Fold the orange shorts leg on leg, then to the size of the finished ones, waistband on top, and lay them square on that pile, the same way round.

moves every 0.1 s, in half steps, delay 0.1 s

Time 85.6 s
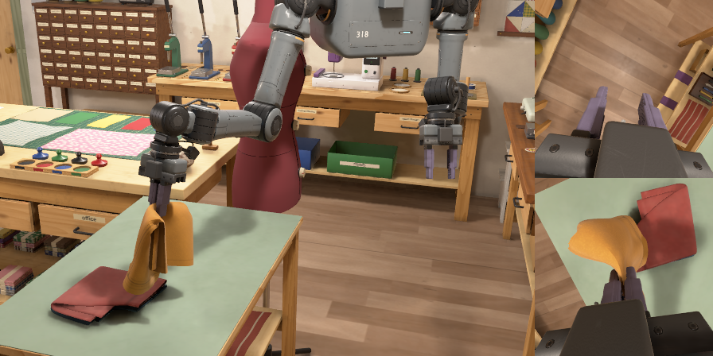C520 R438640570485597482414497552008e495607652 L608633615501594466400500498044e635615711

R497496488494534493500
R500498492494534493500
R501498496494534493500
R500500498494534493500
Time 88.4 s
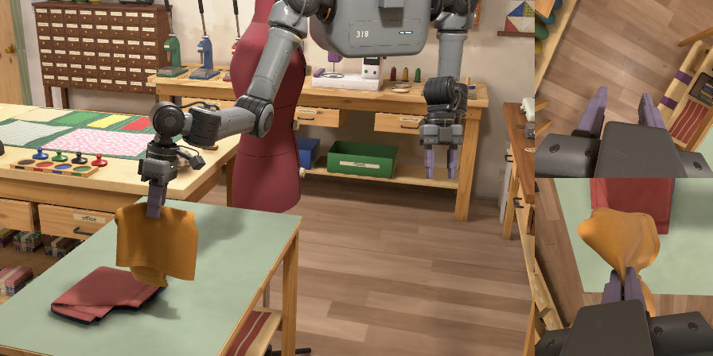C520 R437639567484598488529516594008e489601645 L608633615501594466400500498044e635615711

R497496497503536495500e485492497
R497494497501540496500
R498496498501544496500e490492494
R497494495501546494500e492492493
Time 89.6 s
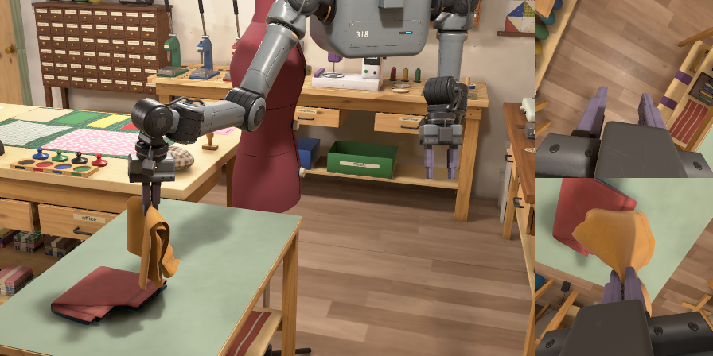C520 R436636565494600502598506519008e485595639 L608633615500594466400500498044e635616711

R500496498497544495500
R498496498497542495500e507500494
R498494498497538497500
R498494500498534498500
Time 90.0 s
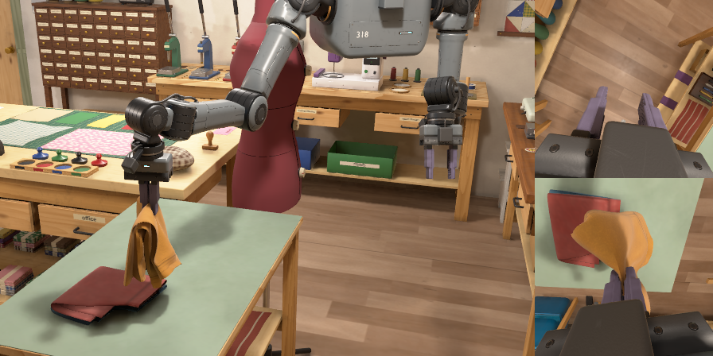C520 R436635565498600502599502487007e486595638 L608633615500594466400500498044e635616711

R500498500498530498500
R500498500498524498500
R500498500498518498500e508502498
R498498500500512498500
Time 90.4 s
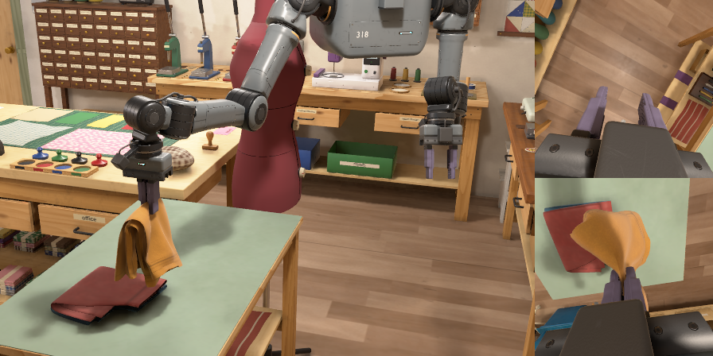C520 R436635565500600500595500468007e486595638 L608633615500594466400500498044e635615711

hold
R500498498500502500500
hold
R500500500
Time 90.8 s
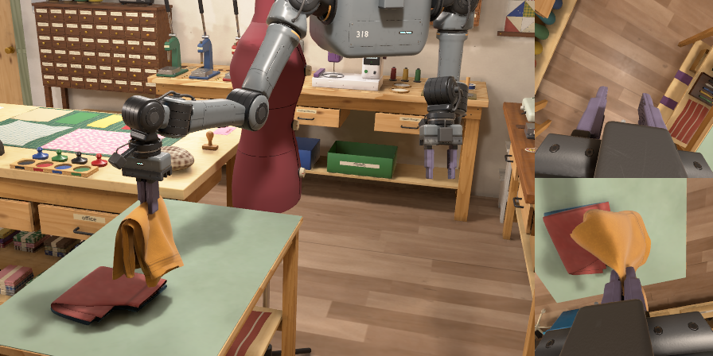C520 R436635565500600500594500466007e486595637 L608633615501594466400500498044e635615711

hold
hold
hold
hold
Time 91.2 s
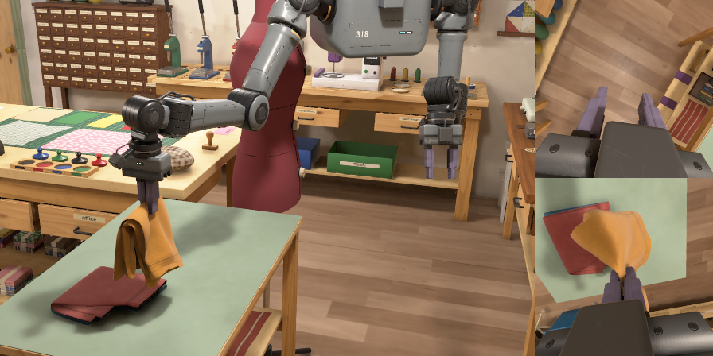C520 R436635565500600500594500466007e486595638 L608633615500594466400500498044e635615711

hold
hold
hold
hold
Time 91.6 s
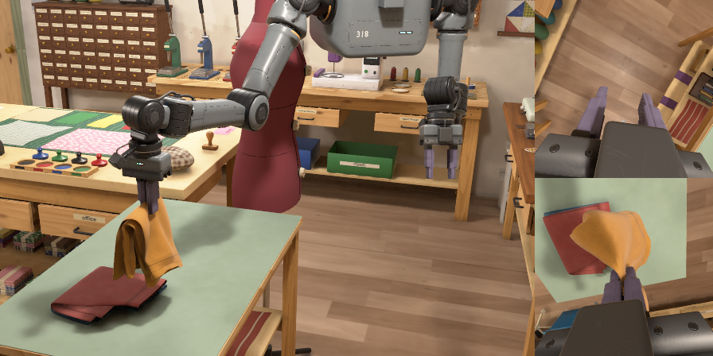C520 R436635565500600500594500466007e486595638 L608633615500594466400500498044e635615711

hold
hold
hold
hold
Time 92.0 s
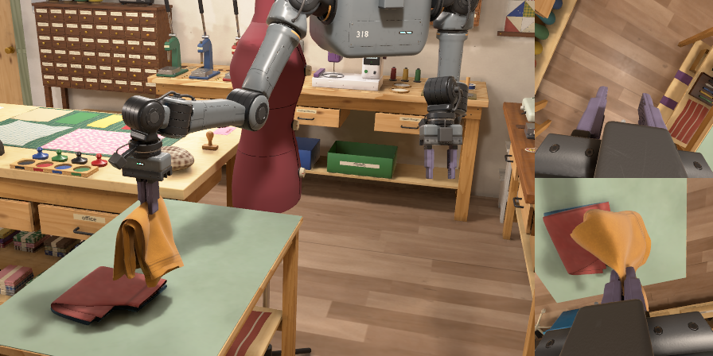C520 R436635565500600500594500466007e486595638 L608633615500594466400500498044e635615711

hold
hold
hold
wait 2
R507506503498500500490
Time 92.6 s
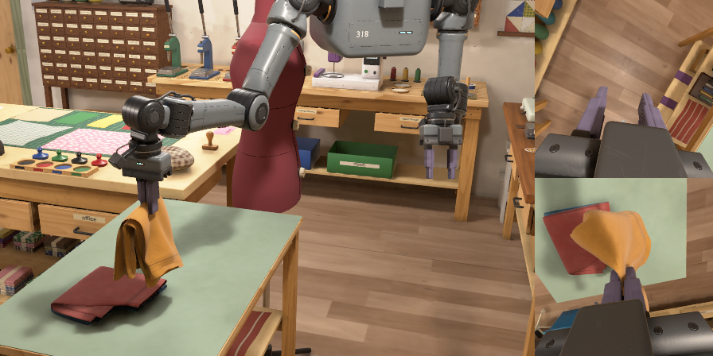C520 R436635565500600500594500466007e486595638 L608633615500594466400500498044e635615711

R513512503498498500500
R517514504500496500500
R517512502500496500500
R519514502
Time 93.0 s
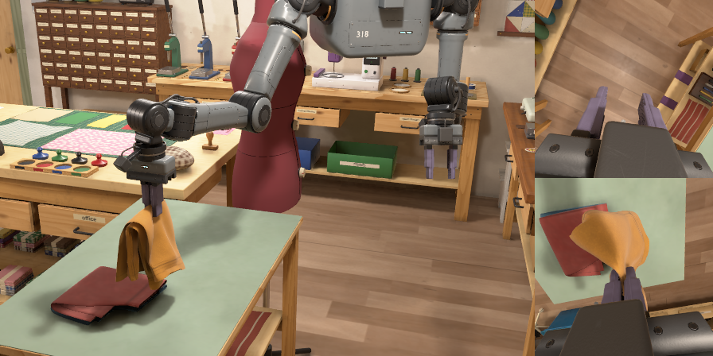C520 R439637565500600500595500468007e489598640 L608633615501594466400500498044e635615711

R521516502500498500500
R520518500500496500500
R520518500
R518518500500498500500
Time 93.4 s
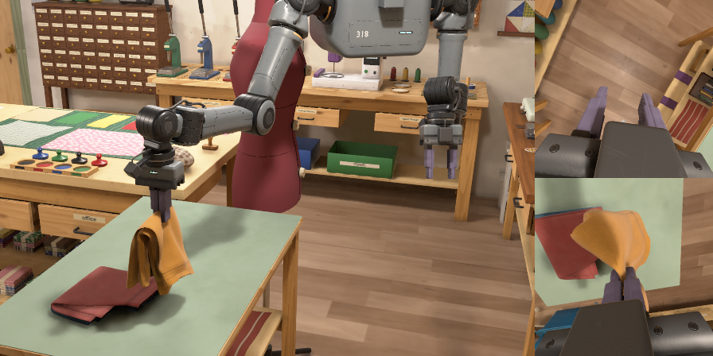C520 R443641566500600500596500471007e492600641 L608633615501594466400500498044e635615711

R516520500
R516524500500498500500
R515526501500498500500
R508526500500498500500
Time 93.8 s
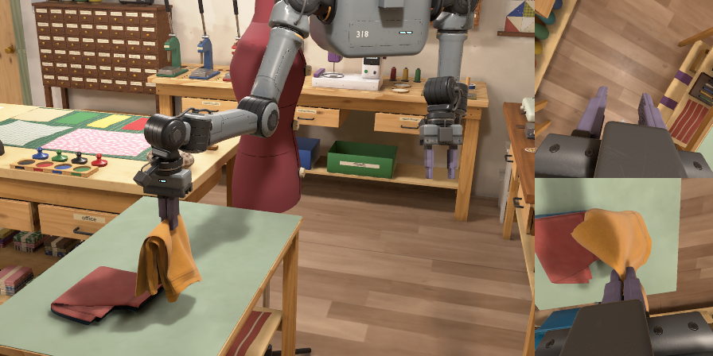C520 R447646566500600500596500473007e494602643 L608633615501594466400500498044e635615711

R504528501500498498500
R498528502500498498500
R493528504500498498500
R486524503
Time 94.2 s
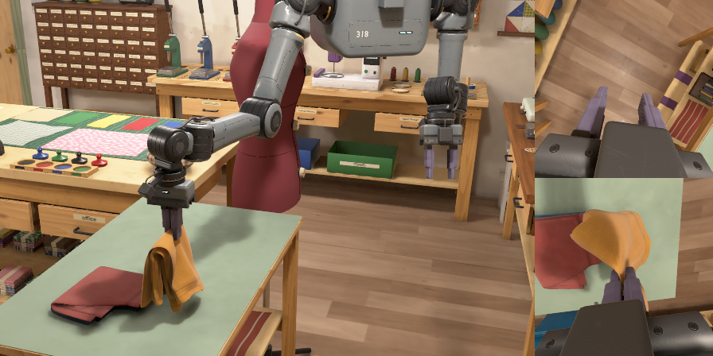C520 R447653566501600500597499475007e495602642 L608633615501594466400500498044e635615711

R482522504498500498500
R479518505
R475516506500500498500
R473512506
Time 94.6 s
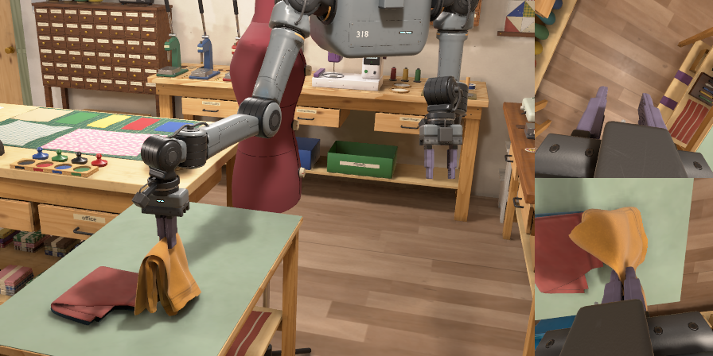C520 R443658567502600499597497475007e494601641 L608633615500594466400500498044e635615711

R471512506500500498500
R471512506
R471510506
R473510508500502498500
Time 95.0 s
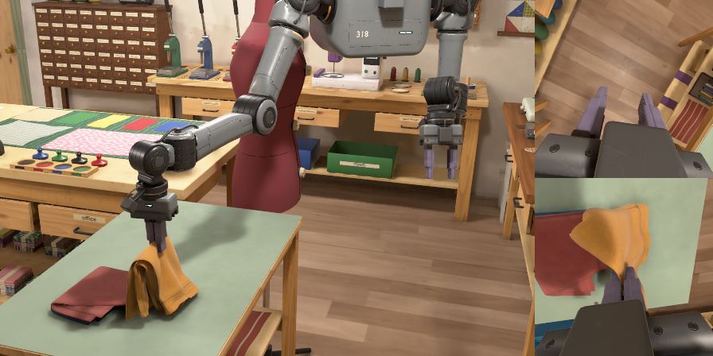C520 R437661569504600499597496475007e490598640 L608633615500594466400500498044e635615711

R473510508
R473508506
R473504508498500498500
R473504508
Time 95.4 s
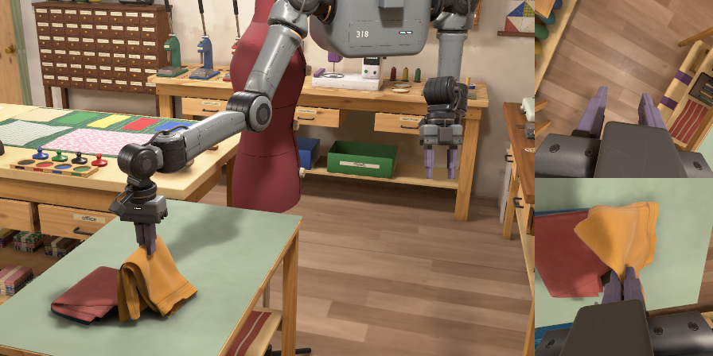C520 R431663570505600499597495475007e487596638 L608633615500594466400500498044e635615711

R473504506
R471500506
R471500506500500498500
R473500506
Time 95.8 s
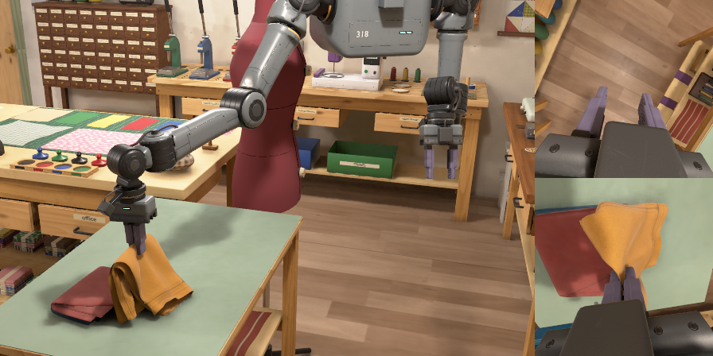C520 R425664572506600498597494475007e483593637 L608633615500594466400500498044e635615711

R475498506
R475500508
R475502508
R475500506
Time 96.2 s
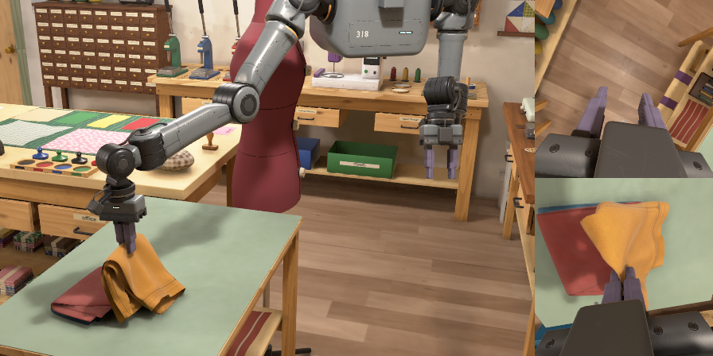C520 R419664574506600498597493475007e478589636 L608633615500594466400500498044e635615711

R479502505
R479502505
R481504506
R486502503
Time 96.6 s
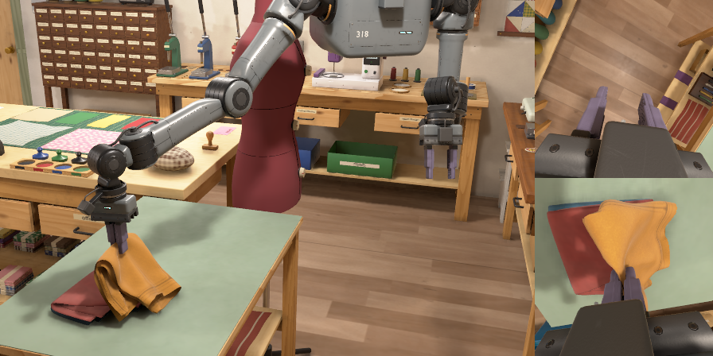C520 R414665575506600498597493475007e474585635 L608633615500594466400500498044e635615711

R496500501
hold
hold
hold
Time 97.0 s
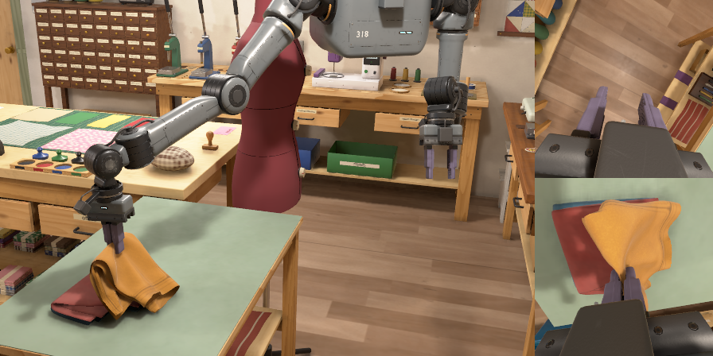C520 R413665575506600498597493475007e474585635 L608633615500594466400500498044e635615711

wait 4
L500504500
Re500510502 L500508500e500508500
Re501520504 L500512500e498514498
R500498500e503526503 L500516500e498520498
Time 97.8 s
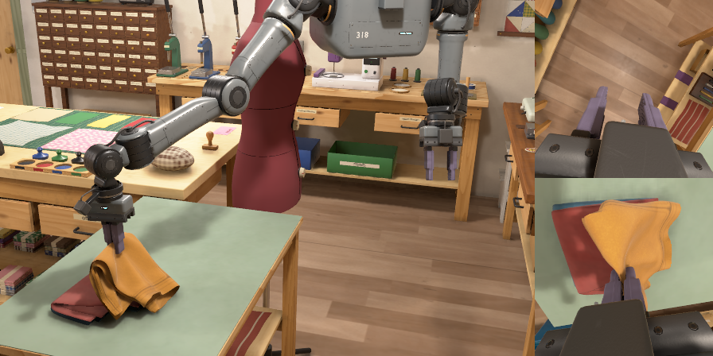C520 R413665575506600498597493475007e474587635 L608635615501594466400500498044e635617711

Re505528503 L500520500e500522500
Re505532503 L500524500e500526500
Re505536503 L500528500e500530500
Re503540503 L498532500e498534498
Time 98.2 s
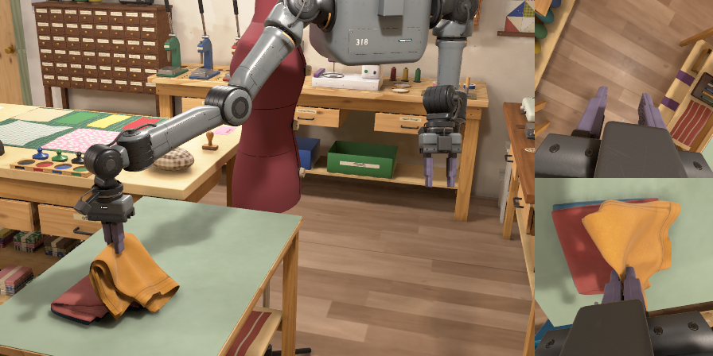C520 R413665575506600498597493475007e475594636 L608640615500594466400500498044e635622711

Re503540503 L498534500e498536498
R498498500e502540502 L500536500e500538500
Re500540500 L500538500e502540500
Re500540500 L500540500e502540500
